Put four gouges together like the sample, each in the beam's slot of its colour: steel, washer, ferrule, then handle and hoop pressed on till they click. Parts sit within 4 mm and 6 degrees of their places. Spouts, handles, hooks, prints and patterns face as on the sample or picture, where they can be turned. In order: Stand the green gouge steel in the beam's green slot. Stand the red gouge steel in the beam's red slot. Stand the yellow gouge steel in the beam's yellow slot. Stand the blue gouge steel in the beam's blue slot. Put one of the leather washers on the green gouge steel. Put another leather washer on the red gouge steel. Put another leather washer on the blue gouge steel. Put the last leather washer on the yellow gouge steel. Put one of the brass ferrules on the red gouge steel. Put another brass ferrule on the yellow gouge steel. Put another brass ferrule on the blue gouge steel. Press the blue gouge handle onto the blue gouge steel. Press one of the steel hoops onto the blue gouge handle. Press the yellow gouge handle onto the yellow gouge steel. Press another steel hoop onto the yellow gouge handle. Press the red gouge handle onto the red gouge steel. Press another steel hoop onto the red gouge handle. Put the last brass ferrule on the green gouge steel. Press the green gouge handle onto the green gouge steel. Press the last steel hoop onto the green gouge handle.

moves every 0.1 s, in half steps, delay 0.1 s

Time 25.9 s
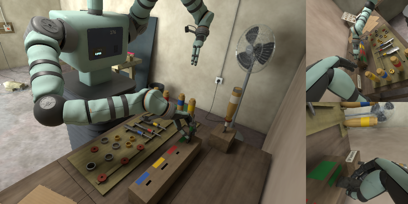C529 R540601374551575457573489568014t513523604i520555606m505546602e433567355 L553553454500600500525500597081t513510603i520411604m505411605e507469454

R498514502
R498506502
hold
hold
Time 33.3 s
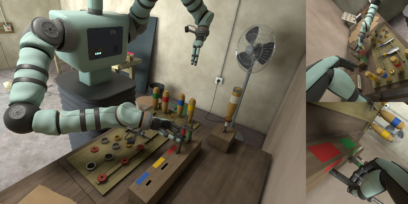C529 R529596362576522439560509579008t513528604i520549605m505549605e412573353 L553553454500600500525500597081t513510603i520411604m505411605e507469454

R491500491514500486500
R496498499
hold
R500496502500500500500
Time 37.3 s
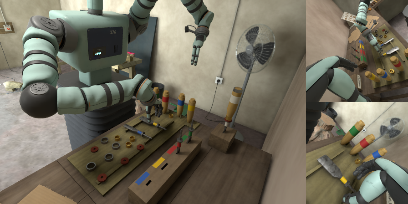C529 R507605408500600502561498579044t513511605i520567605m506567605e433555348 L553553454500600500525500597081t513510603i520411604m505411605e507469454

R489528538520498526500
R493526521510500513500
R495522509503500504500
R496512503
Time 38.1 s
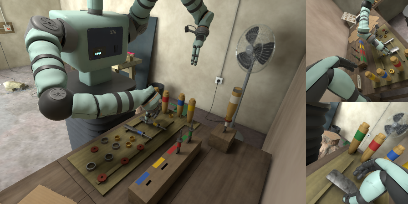C529 R504613417480596517560498580044t513511605i520567605m506567605e438560353 L553553454500600500525500597081t513510603i520411604m505411605e507469454

R500522502500504498500t500506500
R500518502i500495500m500495500
R500508500t500505500i500495500m500495500
Rt500505500i500495500m500495500
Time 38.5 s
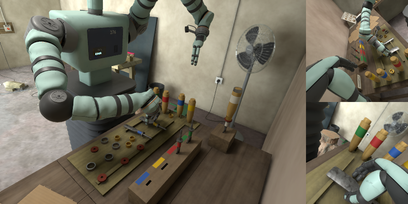C529 R504617417481597517562498579035t513516605i520563605m506563605e438563354 L553553454500600500525500597081t513510603i520411604m505411605e507469454

Ri500495500m500495500
Rt500500499i499499500m500495500
Rm500495500
Rm500495500
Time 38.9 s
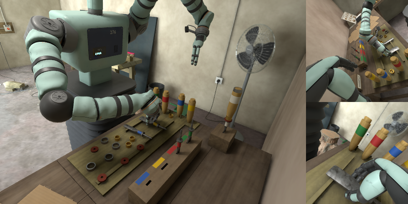C529 R504617417481597517562498579027t513518605i521559606m506557605e438563355 L553553454500600500525500597081t513510603i520411604m505411605e507469454

Rt501508499i500496499m500498499
R498494502t501514498i500494499m499497498
R498478502t501510499i500496500m500499499
R498458498498500498500t500509498i499495499m500497498
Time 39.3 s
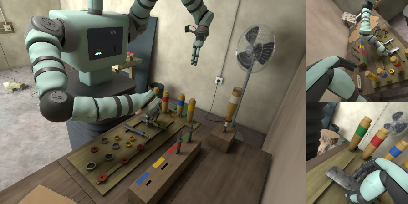C529 R504617417481597517562498579025t513519604i520558605m506555605e438563354 L553553454500600500525500597081t513510603i520411604m505411605e507469454

R500440486488498488500t501510498i499493498m500495498
R502426469477496477500t501512498i499492498
R503430449465496468500t502514497m499494498
R507442432459496463500t502516496i499492498
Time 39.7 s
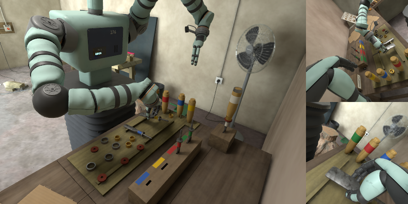C529 R505605413490599508560500580025t512519604i520558605m506555605e437555349 L553553454500600500525500597081t513510603i520411604m505411605e507469454

R509450422458494461500i499491498m500493498
R509460418458494461500
R508468414458494459500
R510472412458494459500
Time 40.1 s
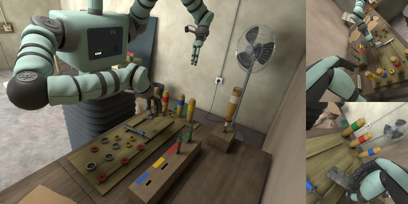C529 R508595395519595477558507581024t513520604i520558606m506555605e429546343 L553553454500600500525500597081t513510603i520411604m505411605e507469454

R510478412456494462500
R512482412456496462500
R512488410456496460500
R512492410458494459500
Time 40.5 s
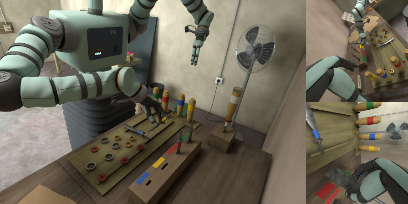C529 R512590374547573451559516579024t513520604i520558606m506555605e417546340 L553553454500600500525500597081t513510603i520411604m505411605e507469454

R513496415458494461500
R512502424461496465500
R510508438470496470500
R506514453477498477500
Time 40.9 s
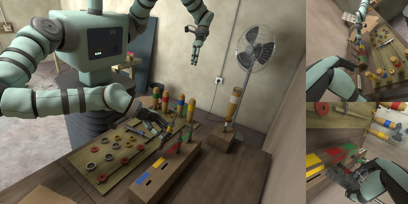C529 R516588355566539436561522576024t513520604i520558606m506555605e405553341 L553553454500600500525500597081t513510603i520411604m505411605e507469454

R502520473486500488500
R501520490
R500512500
hold
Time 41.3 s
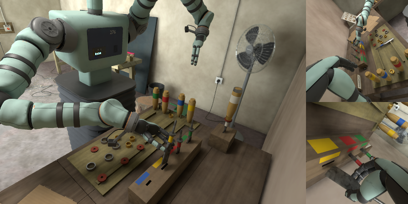C529 R517592347570525433563524574024t513520604i520558606m506555605e402560345 L553553454500600500525500597081t513510603i520411604m505411605e507469454

hold
hold
R498498502506496497500
R500498500511492494500
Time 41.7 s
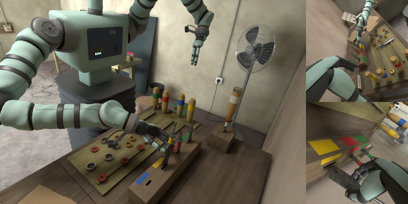C529 R517592347570525433562523575024t513520604i520558606m506555605e402560345 L553553454500600500525500597081t513510603i520411604m505411605e507469454

R500500500510494497500
R498502502
R499504504
R501504504
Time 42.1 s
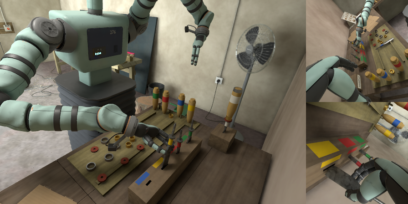C529 R517594347573527437560518578024t513520604i520558606m506555605e401560345 L553553454500600500525500597081t513510603i520411604m505411605e507469454

R501502504505500495500
R498502502513500490500
R493504495520500483500
R488504489524500481500
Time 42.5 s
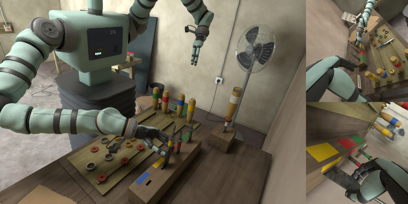C529 R517595347575528440561506579024t512520604i520558606m506555605e399565347 L553553454500600500525500597081t513510603i520411604m505411605e507469454

R491502491516500486500
hold
hold
hold
